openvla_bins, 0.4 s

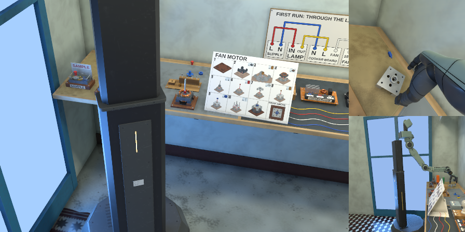R -225 -374 2420, -1 82 58, -19 -57 80, 65, tips 19 -1 149, 19 113 150, 8 52 90, -13 49 80. Base. Camera 1183, 1 -81 -58

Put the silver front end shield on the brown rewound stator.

128 133 133 128 128 128 144 128 128 128 128 128 128 128 128 128 128 128 128 128 128 128
